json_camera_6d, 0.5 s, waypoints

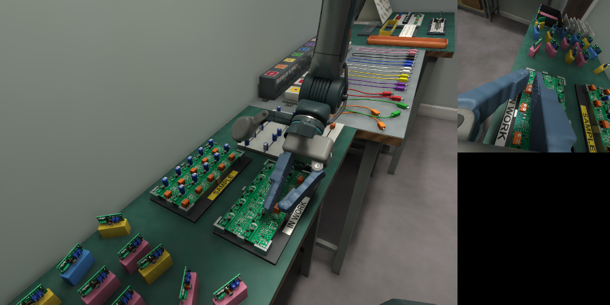R 80 96 471, -44 87 -23, -82 -28 49, 9. Base. Camera 424, -9 -80 -59
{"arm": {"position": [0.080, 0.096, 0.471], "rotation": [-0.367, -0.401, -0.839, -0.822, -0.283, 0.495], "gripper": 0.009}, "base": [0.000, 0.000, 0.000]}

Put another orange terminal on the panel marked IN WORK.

{"arm": {"position": [0.072, 0.114, 0.466], "rotation": [-0.365, -0.404, -0.839, -0.821, -0.285, 0.495], "gripper": 0.000}, "base": [0.000, 0.000, 0.000]}
